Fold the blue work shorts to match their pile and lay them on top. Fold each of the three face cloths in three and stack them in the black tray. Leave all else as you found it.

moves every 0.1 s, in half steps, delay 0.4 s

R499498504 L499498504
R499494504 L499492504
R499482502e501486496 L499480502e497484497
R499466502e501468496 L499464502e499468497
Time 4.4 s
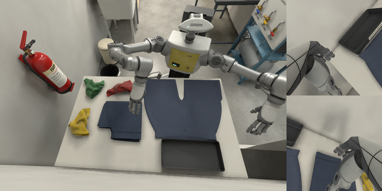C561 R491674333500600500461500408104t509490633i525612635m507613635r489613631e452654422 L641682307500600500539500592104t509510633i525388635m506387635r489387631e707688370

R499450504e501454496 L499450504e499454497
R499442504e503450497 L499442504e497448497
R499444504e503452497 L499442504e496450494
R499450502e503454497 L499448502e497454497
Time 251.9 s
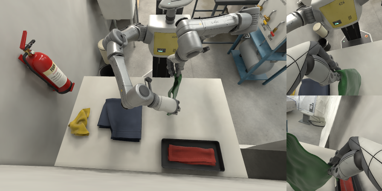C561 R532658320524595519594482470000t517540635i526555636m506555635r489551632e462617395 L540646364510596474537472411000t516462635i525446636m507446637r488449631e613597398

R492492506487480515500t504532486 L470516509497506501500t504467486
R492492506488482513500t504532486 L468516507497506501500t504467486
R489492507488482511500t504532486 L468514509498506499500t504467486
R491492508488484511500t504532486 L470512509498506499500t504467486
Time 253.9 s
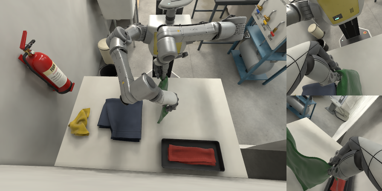C561 R525655321500600500600500502000t517540635i526555636m506554635r489551632e467613395 L524655367509595471527469409000t516462635i525446636m507446637r488449631e601602393

R486516504t504532486 L484516503t504467486
R480530504t504532486 L480530502t504467486e480510491
R478540503t504532486 L480540502t504467486
R497546503t504532486 L497544503t504467486
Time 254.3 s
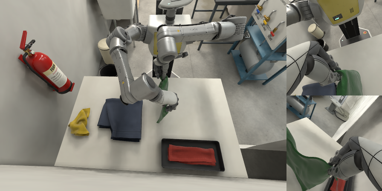C561 R525655321500600500600500502000t517540635i526555636m506554635r489551632e467613395 L524655367509595471527469409000t516462635i525446636m507446637r488449631e601602393

R522546503t504532486 L522548503t504467486
R545544504t504532486 L546544502t504467486e541516490
R558540504t504532486 L558540504t504467486e550512495
R561532505t504532486 L560532504t504467486e554510496
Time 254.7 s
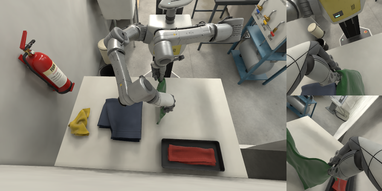C561 R521662321500600500600500502000t517540635i526555636m506554635r489551632e462615395 L520662367509595471527469409000t516462635i525446636m507446637r488449631e598605391

R561526505t504532486 L561526505500498500500t504467486e556512497
R563524506499500502500t504532486 L562524503502498501500t504467486e557514499
R563526506t504532486 L564526504502498501500t504467486e556516501
R561526505499500502500t504532486 L562526503502498501500t504467486e552516500
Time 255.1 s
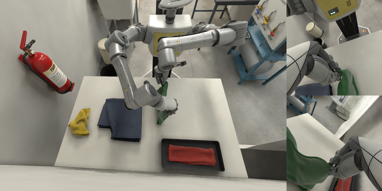C561 R530671321500600500600500502000t517540635i526555636m506554635r489551632e467618393 L529671367508595470527469409000t516462635i525446636m507446637r488449631e608607390

R560530504499500502500t504532486 L560530504503496499500t504467486e551518499
R556532503499500504500t504532486 L556532503504496499500t504467486e546520500
R554536503499500504500t504532486 L554536503504496501500t504468486e546520502
R553538504499500504500t504532486 L554538503504496501500t504468486
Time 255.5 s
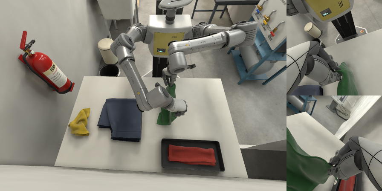C561 R541676321499600500600501502000t517540635i526555636m506554635r489551632e473620391 L540676367508595471528470409000t516462635i525446636m507446637r488449631e618608390

R553540506499500504500t504532486 L551538504504494501500t504467486
R551540504499500504500t504532486 L549538503504494501500t504468486
R551540506499500504500t504532486 L549540503504494499500t504468486
R549542505499500504500t504532486 L547542503504496499500t504468486e537524503
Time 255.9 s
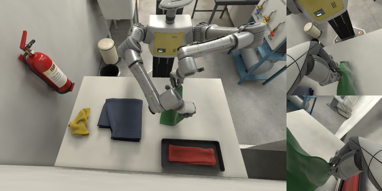C561 R554684322496600500600504502000t517540635i526555636m506554635r489551632e484624388 L553684368508596474531472409000t516462635i525446636m507446637r488449631e631612392

R547542504499500504500t504532486 L547544503504496501500t504468486e536522505
R545544504499500504500t504532486 L545544504502496501500t504468486
R545546504499500504500t504532486 L546546502502494501500t504468486
R545548504499498504500t504532486 L543546503504494501500t504468486
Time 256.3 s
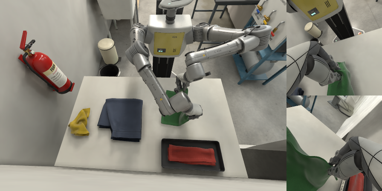C561 R565692322493600500600507502000t517540635i526555636m506554635r489551632e493629386 L563692368509597477535475410000t516462635i525446636m507446637r488449631e640617393

R543548503499500504500t504532486 L544548501504494501500t504468486
R542548505499500504500t504532486 L541548503504494501500t504468486e528528505
R541548505499500504500t504532486 L539548502504494501500t504468486e526526504
R536548505498500506500t504532486 L537548503504494501500t504468486e524528504
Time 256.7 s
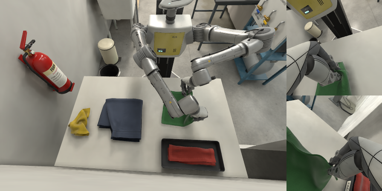C561 R574701322490600500599510502000t517540635i526554636m506554635r489551632e500635385 L572701368509597479538477410000t516462635i525446636m507446637r488449631e646620394

R534546505498500506500t504532486 L533546502504494501500t504468486e523530501
R528542505500500506500t504532486 L528540503504494501500t504468486e518526502
R522530505t504532486 L520530502504494501500t504468486e513520500
R511518506t504532486 L512518502t504468486
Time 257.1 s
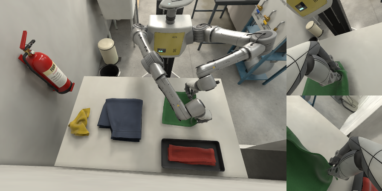C561 R584712322487599500599513503000t517540635i526554636m506554635r489551632e513648385 L582712368508598483543481412000t516462635i525446636m507446637r488449631e654627396

R502504507497500501500t504532486 Lt504468486
Rt504532486 L499498502500500500500t504468486
Rt504532486 Lt504468486
Rt504532486 Lt504468486
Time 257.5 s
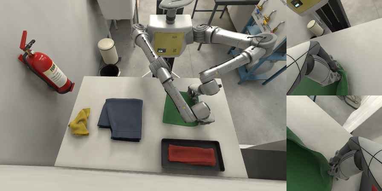C561 R590720322483599500599517503000t517540635i526554636m506554635r489551632e522660387 L587720369508599486547484413000t516462635i525446636m507445637r488449631e657631396

Rt504532486 Lt504468486
Rt504532486 Lt504468486
Rt504532486 L497498503t504468486
Rt504532486 L495498503t504468486
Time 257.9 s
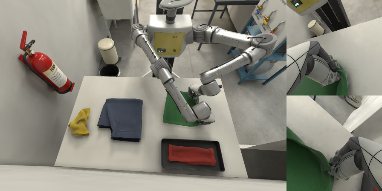C561 R590721322482598499598518503000t517540635i526554636m506554635r489551632e522660387 L588721369507599486547484413000t516462635i525446636m507445637r488449631e657631396

Rt504532486 Lt504468486
Rt504532486 Lt504468486
Rt504532486 Lt504468486
Rt504532486 Lt504468486
Rt503528488i495485493m500495497r500502500 L499498502t503471488i496514494m499509494r500498501
Rt501512494i498499498m501505499r500509500 Lt501487494i499500498m500497497r500490501
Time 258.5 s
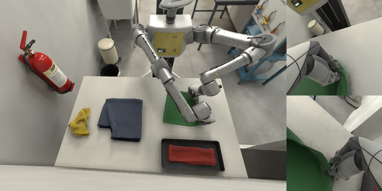C561 R590721322482598499598518503000t517540635i526554636m506554635r489551632e522660387 L587721369507599486547484413000t516462635i525446636m507445637r488449631e657631396

R496496507t498493498i500516501m501517500r500520500 Lt499506498i501485500m500487498r500483501
Rt498485500i500519501m500515500r500517500 Lt498513499i501481500m500483499r500482500
Rt497481501i499519499m500516501r500510499 Lt497516501i500481500m500482500r500489499
Rt498490501i499509499m500508501r500508500 Lt498509501i500491499m500490500r500491499
Ri499502499 Li500498499m500497500
Ri500499500 Lt500499500i500501500
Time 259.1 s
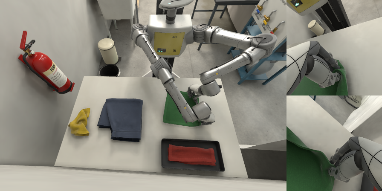C561 R590721322482598499598518503017t516535634i526568637m507568635r489569631e522660387 L588721369507599486547484413017t516466633i525432636m506433635r488432632e657631396

Rt500501500r500501500 Lt500499500
hold
hold
hold
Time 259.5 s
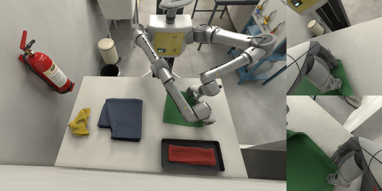C561 R590721322482598499598518503034t514525635i525576635m507576636r489576631e522660387 L588721369507599486547484413034t514474634i525424635m506424635r488424631e657631396

hold
R494490506 L497490501
R494482506 L497482501
R494472506 L499472502
R494466506 L499468502
R492462506 L499462504500498500500
R491460508501502498500 L497460503e499484508
R489458507499504496500 L497458501502494501500e499482508
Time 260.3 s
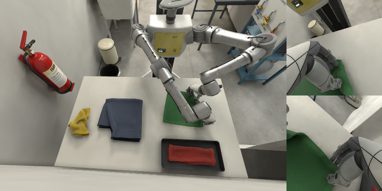C561 R590719322482598499598518503034t514526634i525576635m507576636r489576631e522658387 L587719369507599486547484413034t514474634i525424635m506424635r488424631e657630397

R487458506500506494500e473468493 L497460501502490501500e501486509
R487460506501508492500 L497462501504486501500e505488510
R487466506501508490500 L499466502503486503500
R490470505499508491500 L500470500503488503500
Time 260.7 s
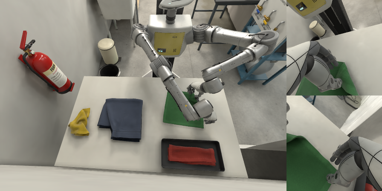C561 R589711322483599500599517502034t514526634i525576635m507576636r489576631e519651386 L587711369507599486548484414034t514474634i525424635m506424635r488423631e658627399

R492478504498508493500 L499478502502490501500
R494488504 L497488501
R495494503501502498500
hold
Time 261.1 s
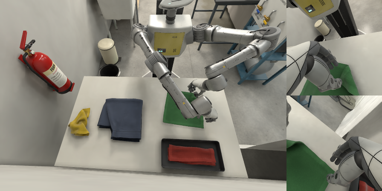C561 R588704322489599500599511497034t514526634i525576635m507576636r489576631e512642385 L588704369507599489556487418034t514474634i525424635m506424635r488423631e660624402

hold
hold
L499498504
R496498505 L499498504
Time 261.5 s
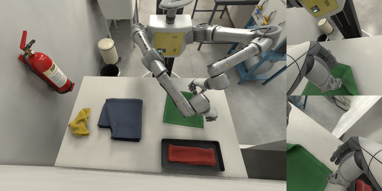C561 R587702323491600500599509494034t514526634i525576635m507576636r489576631e510640385 L587702368507599490559488420034t514474634i525424635m506424635r488423631e660624402

R494498504 L499498504
L499498504
hold
hold
R487492508499504496500t500502500i500499500m500498500r500499500 L497498501500492500500t500501500i500499500m500499500r500499500
